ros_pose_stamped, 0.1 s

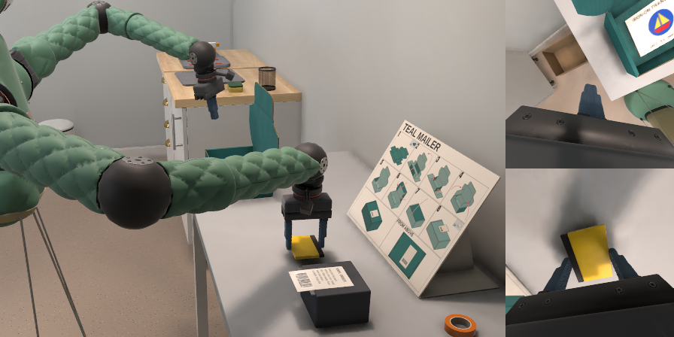R 801 -371 32, -1 0 -100, -100 8 1, 69. L 696 332 162, 17 1 -99, -69 -72 -12, 0. Base. Camera 410 -1562 700, 20 91 -36, 98 -22 0
right_pose: {position: {x: 0.8006, y: -0.3709, z: 0.0316}, orientation: {x: 0.677, y: -0.736, z: -0.001, w: 0.002}}
right_gripper: {position: 0.0690}
left_pose: {position: {x: 0.6955, y: 0.3321, z: 0.1622}, orientation: {x: -0.924, y: 0.374, z: -0.077, w: 0.034}}
left_gripper: {position: 0.0000}
base: {forward: 0.0000, left: 0.0000, turn_left: 0.000}

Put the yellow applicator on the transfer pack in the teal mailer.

right_pose: {position: {x: 0.7944, y: -0.3511, z: 0.0829}, orientation: {x: 0.677, y: -0.736, z: -0.002, w: 0.002}}
right_gripper: {position: 0.0602}
left_pose: {position: {x: 0.6953, y: 0.3320, z: 0.1624}, orientation: {x: -0.924, y: 0.374, z: -0.077, w: 0.034}}
